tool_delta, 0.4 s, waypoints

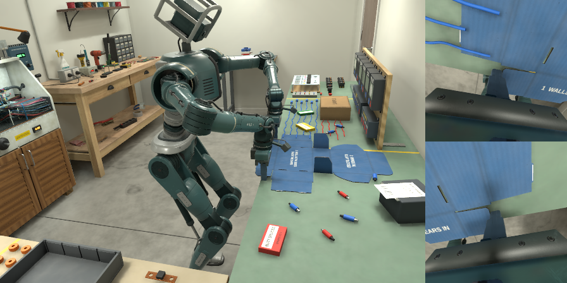R 147 595 1041, 0 100 -1, -26 0 -96, 0. L 256 594 1410, 0 100 0, -28 0 -96, 0. Base. Camera 607, -3 39 92, 100 8 0

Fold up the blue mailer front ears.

R500488482507500501500 L501513482493500500500 B500500500
